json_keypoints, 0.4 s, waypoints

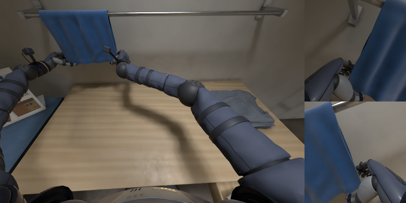R 738 228 1093, 56 72 -41, 83 -48 29, 60, tips 15 9 124, 21 84 125, 4 84 125, -13 85 122, -27 87 109. L 732 487 1087, 59 -70 -41, -81 -52 -28, 60, tips 15 -9 124, 21 -84 126, 4 -84 125, -12 -85 122, -28 -87 109. Base. Head 0 49. Camera 128 0 1388, 66 0 -75, 0 -100 0
{"right": {"points": [671.2, 140.8, 1142.1, 704.5, 246.7, 1081.4, 771.2, 208.5, 1104.3], "thumb": [15.2, 9.0, 124.4], "index": [20.7, 84.3, 125.1], "middle": [4.1, 84.3, 125.0], "ring": [-12.5, 84.5, 121.6], "little": [-27.5, 86.6, 109.0]}, "left": {"points": [662.1, 570.9, 1136.1, 700.2, 466.7, 1075.4, 764.7, 507.8, 1097.8], "thumb": [14.6, -9.4, 124.0], "index": [21.2, -83.9, 125.5], "middle": [4.1, -84.3, 125.1], "ring": [-12.4, -84.8, 121.7], "little": [-27.9, -86.5, 109.1]}, "base": [0.0, 0.0, 0.000], "head": [-0.001, 0.852]}

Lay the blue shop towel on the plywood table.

{"right": {"points": [671.5, 141.5, 1141.8, 705.0, 247.3, 1081.1, 771.4, 209.2, 1103.9], "thumb": [15.3, 9.1, 124.4], "index": [20.7, 84.5, 125.1], "middle": [4.1, 84.4, 124.9], "ring": [-12.5, 83.9, 121.6]}, "left": {"points": [662.0, 571.8, 1134.9, 700.2, 467.7, 1074.3, 764.5, 508.5, 1096.6], "thumb": [14.7, -9.4, 124.0], "index": [21.2, -84.1, 125.5], "ring": [-12.3, -85.0, 121.7], "little": [-27.8, -86.7, 109.1]}, "base": [0.0, 0.0, 0.001]}
